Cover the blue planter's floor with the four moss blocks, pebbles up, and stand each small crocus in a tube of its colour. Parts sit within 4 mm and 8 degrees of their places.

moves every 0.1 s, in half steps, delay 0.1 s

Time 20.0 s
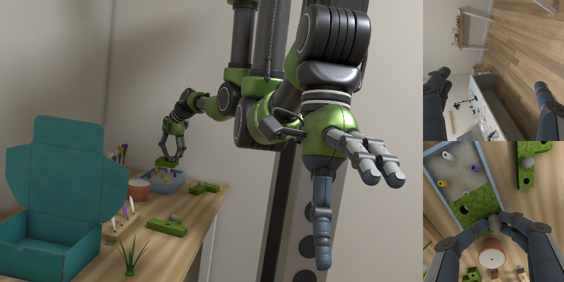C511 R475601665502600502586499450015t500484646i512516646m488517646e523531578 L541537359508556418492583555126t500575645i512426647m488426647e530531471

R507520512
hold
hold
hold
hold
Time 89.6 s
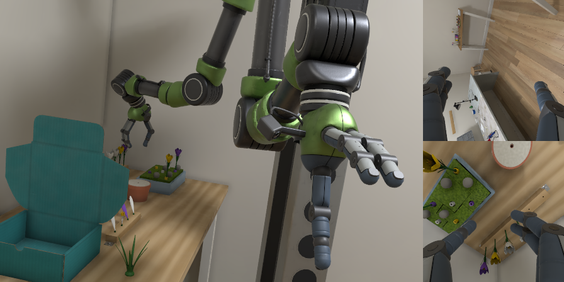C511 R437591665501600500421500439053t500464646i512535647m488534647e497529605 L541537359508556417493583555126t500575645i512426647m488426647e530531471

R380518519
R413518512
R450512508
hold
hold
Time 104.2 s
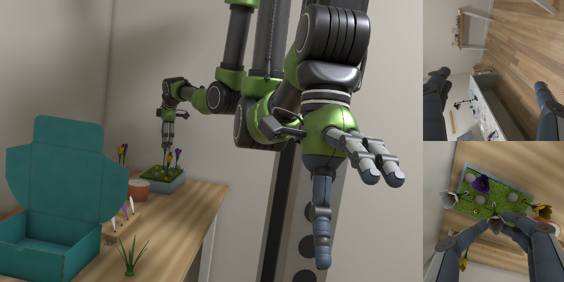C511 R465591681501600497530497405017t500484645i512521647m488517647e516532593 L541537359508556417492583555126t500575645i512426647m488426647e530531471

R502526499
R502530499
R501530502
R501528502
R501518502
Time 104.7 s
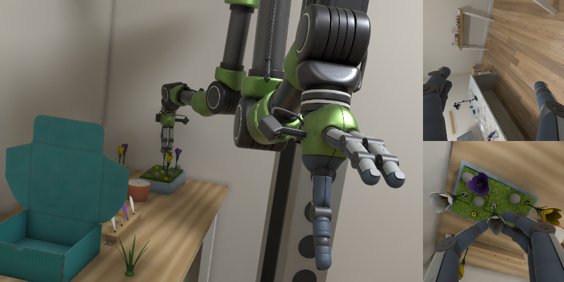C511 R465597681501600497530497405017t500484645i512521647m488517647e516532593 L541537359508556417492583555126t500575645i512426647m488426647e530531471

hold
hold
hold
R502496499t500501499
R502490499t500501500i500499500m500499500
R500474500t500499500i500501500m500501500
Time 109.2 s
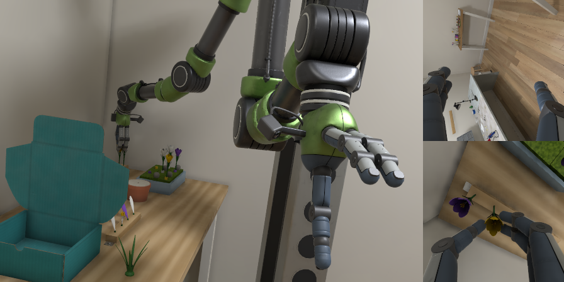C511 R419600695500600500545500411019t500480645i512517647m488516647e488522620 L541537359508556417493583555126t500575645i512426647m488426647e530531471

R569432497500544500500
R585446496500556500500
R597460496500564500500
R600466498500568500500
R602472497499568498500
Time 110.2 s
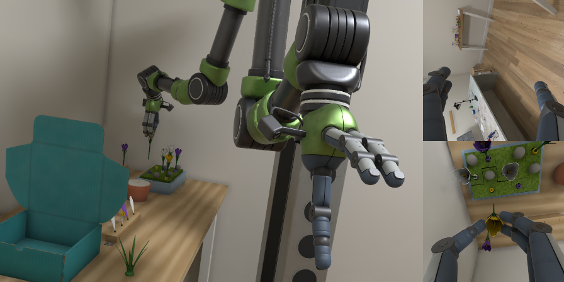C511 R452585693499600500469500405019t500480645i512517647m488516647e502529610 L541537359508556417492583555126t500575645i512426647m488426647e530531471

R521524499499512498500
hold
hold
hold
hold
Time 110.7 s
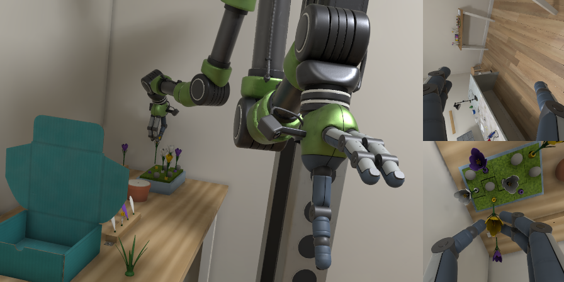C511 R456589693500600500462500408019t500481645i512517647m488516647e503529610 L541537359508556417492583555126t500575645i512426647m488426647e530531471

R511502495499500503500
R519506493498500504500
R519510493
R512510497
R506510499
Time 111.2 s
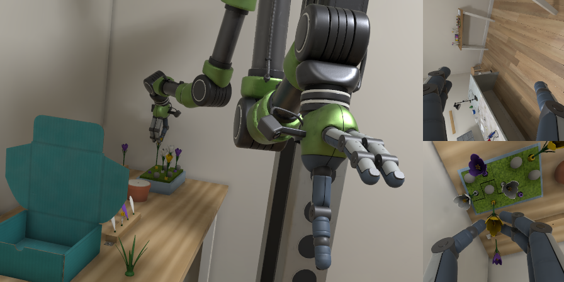C511 R458590692499600499462499408019t500481645i512517647m488516647e504529608 L541537359508556417492583555126t500575645i512426647m488426647e530531471

R503512501
R502516499
R500520500
R502526499
R503530501
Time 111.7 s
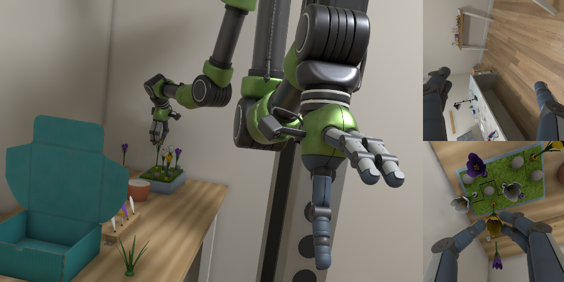C511 R458593692499600499462498408019t500481645i512517647m488516647e504529608 L541537359508556417492583555126t500575645i512426647m488426647e530531471

R503528501
R503526501
hold
hold
hold
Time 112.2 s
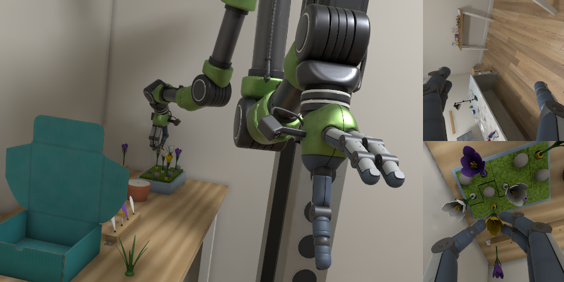C511 R458598692499600499462498408019t500481645i512517647m488516647e504529609 L541537359508556417492583555126t500575645i512426647m488426647e530531471

R500500500
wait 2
R503496501t500501500m500499500
R503490501t500499500i500499500m500499500
R503468501t500498500i500502500m500502500
R497450502500496500500t500497500i500503500m500503500
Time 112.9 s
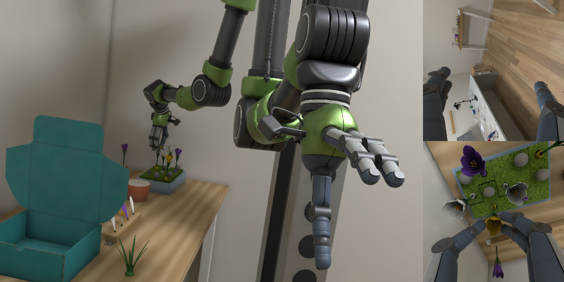C511 R458598692499600499462499408020t500480645i512517647m488516647e504529609 L541537359508556417492583555126t500575645i512426647m488426647e530531471

R470446512500478500500t500496500i500505500m500505500
R438456522500458500500t500492500i500509500m500510500
R410476533500440500500t500485500i500516500m500516500
R396496537502430499500t500489500
R391508540503426501500t500493500i500509499
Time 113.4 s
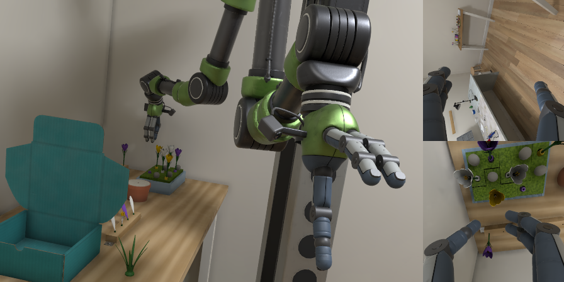C511 R446590697500600499489499401048t500466645i512532647m488531647e499527614 L541537359508556417492583555126t500575645i512426647m488426647e530531471

R391514540503426501500
R397516539501428502500
R406518535503432501500
R428518529501444502500
R447518521501458502500
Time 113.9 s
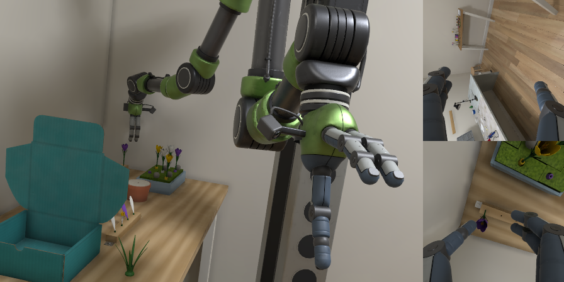C511 R428593704501600499533499405053t500464645i512535646m488535647e490522623 L541537359508556417493583555126t500575645i512426647m488426647e530531471

R471512514501476502500
R487506506501488502500
hold
hold
hold
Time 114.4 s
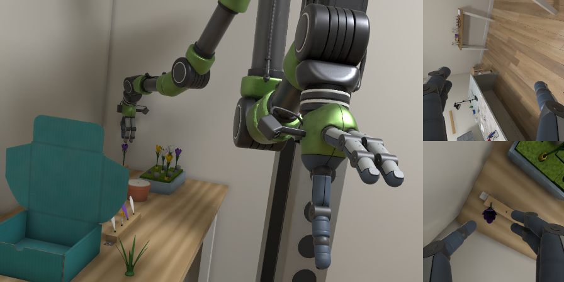C511 R422595706500600500546500411053t500464645i512535646m488535647e486518628 L541537359508556417492583555126t500575645i512426647m488426647e530531471

R500512504t500504500i500496500m500495499
R499526513t500505500i500495500m500494499
R498540515t500505500
R499544513t500505500i500495500m500495500
R500540507t500505500i500495500m500496500
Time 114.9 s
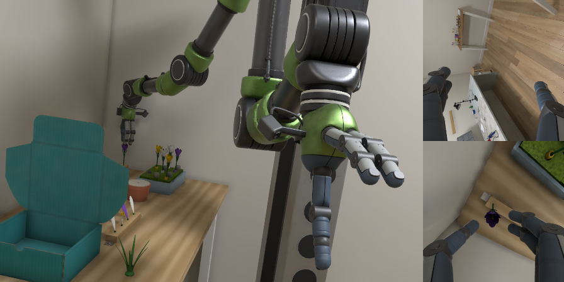C511 R422599708500600500546500411044t500469645i512531646m488530646e484516630 L541537359508556417493583555126t500575645i512426647m488426647e530531471

R502528503t500505500m500496500
R503516501t500505500i500495500m500496500
Rt500505500i500496500m500496500
Rt500505500i500496500m500496500
Rt500505500i500496500m500496500
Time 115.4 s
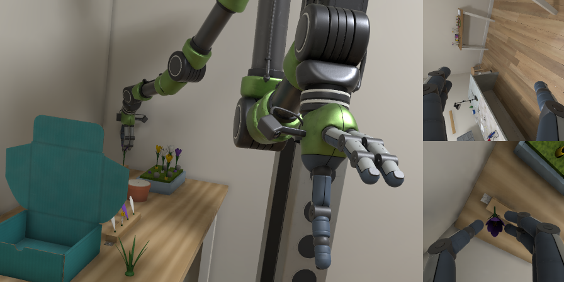C511 R422604709500600500546500411031t500476645i512525646m488524646e481514633 L541537359508556417492583555126t500575645i512426647m488426647e530531471

Rt500505500i500496500m500496500
Rt500505500i500496500m500496500
Rt500505500i500496500m500496500
Rt500499500i500496500m500501500
Rt500501500i500501500m500499500
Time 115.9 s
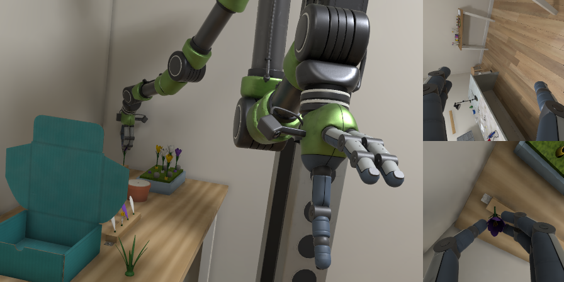C511 R422604709500600500546500411021t500482646i512520647m488520647e481514633 L541537359508556417493583555126t500575645i512426647m488426647e530531471

Rt500503499i500499500m500498500
hold
hold
hold
R502472499i500498499m500497499
R504446495
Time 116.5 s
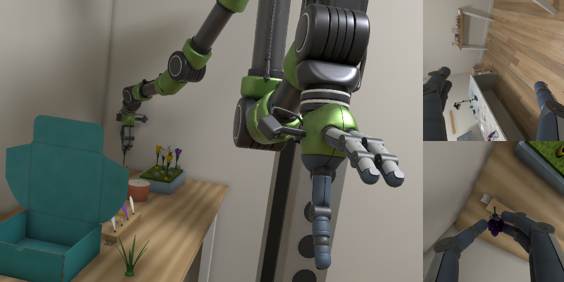C511 R422604709500600500546500411020t500483646i512520647m488520647e482514633 L541537359508556417493583555126t500575645i512426647m488426647e530531471

R523424473500504500500
R547418447500508500500
R574428415500512500500
R591440393500514500500
R602454380500516500500
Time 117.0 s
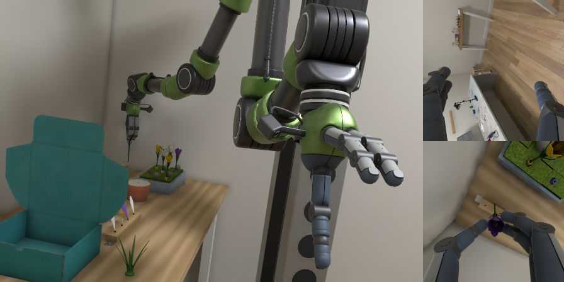C511 R428591700500600500542500409020t500483646i512519646m488519647e491522622 L541536360508556417493583555126t500575645i512426647m488426647e530531471

R605464377500516500500
R602476380498516501500
R595488391497514499500
R573508417497512499500
R547522447499508498500
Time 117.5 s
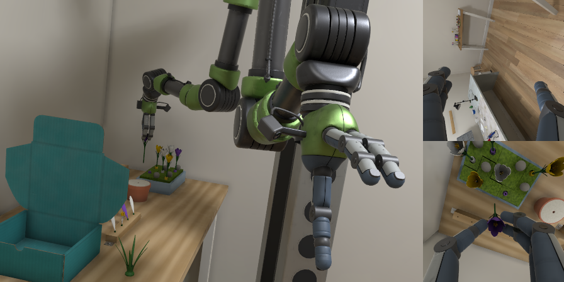C511 R447585677499600500533501405019t500483646i512519646m488519647e511531599 L541537359508556417492583555126t500575645i512426647m488426647e530531471

R523524473
hold
R503508498
hold
hold
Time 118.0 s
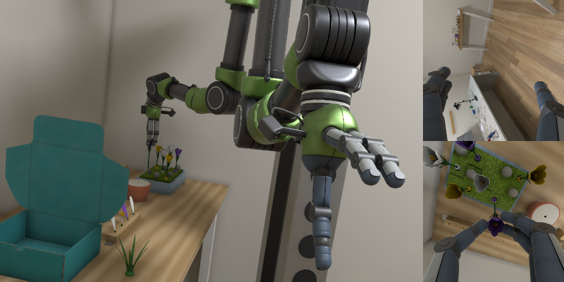C511 R452589672500600500530500405019t500483646i512519646m488519647e516532592 L541537359508556417492583555126t500575645i512426647m488426647e530531471

hold
R509502504498500501500
R516506507497500502500
R516510507
R510510505
R504512502
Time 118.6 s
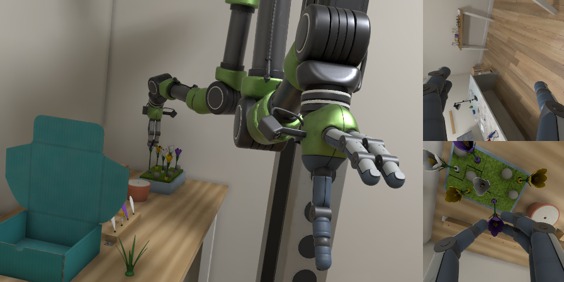C511 R453590673499600499530499405019t500483645i512519646m488519647e516532592 L541537359508556417492583555126t500575645i512426647m488426647e530531471

R503512501
R501516502
R501520502
R501526502
R503530501
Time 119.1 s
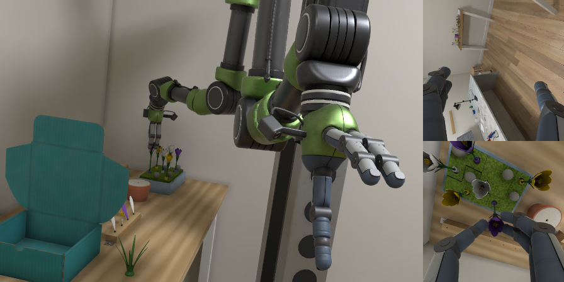C511 R454592673499600499530499405019t500483645i512519646m488519647e516532592 L541537359508556417492583555126t500575645i512426647m488426647e530531471

R502530499
R502526499
R500518500
hold
hold
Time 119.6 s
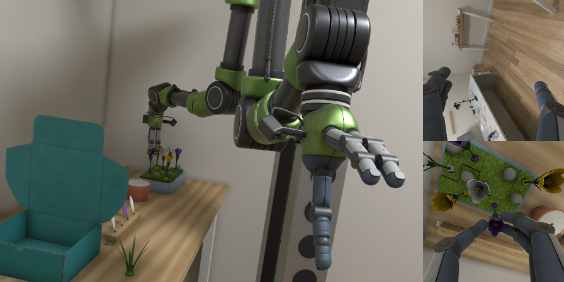C511 R454598673499600499530499405019t500483645i512519646m488519647e516532593 L541537359508556417492583555126t500575645i512426647m488426647e530531471

hold
hold
R503496501t500501500i500499500m500499500
R503490501t500499500i500500501m500499500
R503474501t500498500i500502500m500502500
R504454500t500497500i500503500m500503500
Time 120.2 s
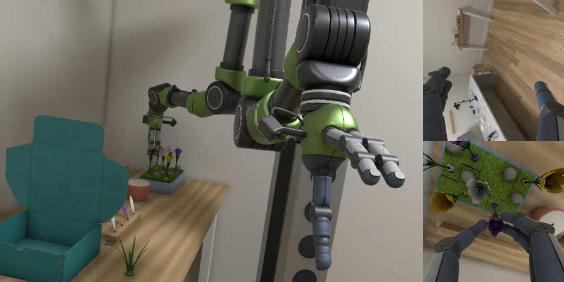C511 R454598673499600499530499405020t500482646i512519647m488519647e516532593 L541537359508556417492583555126t500575645i512426647m488426647e530531471

R517430497t500496500i500505500m500505500
R536412494t500491500i500508500m500508500
R565412490t500484500i500515500m500514500
R588426485500500500500i500511500m500511500
R586444486
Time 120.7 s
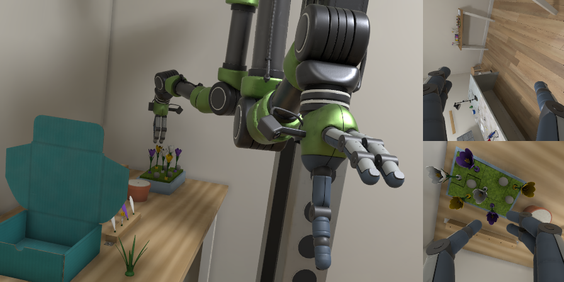C511 R460583672499600499530499405044t500470646i512531647m488530647e519532589 L541537359508556417493583555126t500575645i512426647m488426647e530531471

R572462488
R545478493
hold
hold
hold
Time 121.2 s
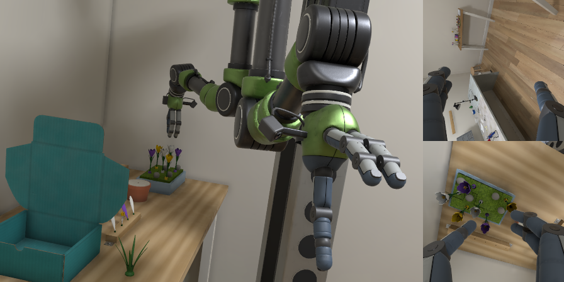C511 R471577670499600499530499405053t500464646i512535647m488535647e524531582 L541537359508556418492583555126t500575645i512426647m488426647e530531471

hold
hold
hold
hold
hold
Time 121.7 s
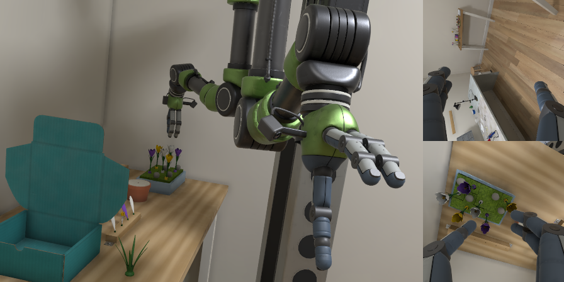C511 R471577670499600499530499405053t500464646i512535647m488535647e523531582 L541537359508556417492583555126t500575645i512426647m488426647e530531471

hold
hold
hold
hold
hold
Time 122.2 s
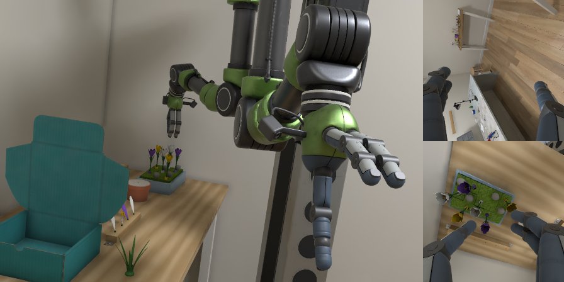C511 R471577670499600499530499405053t500464646i512535647m488535647e523531582 L541537359508556417492583555126t500575645i512426647m488426647e530531471

done
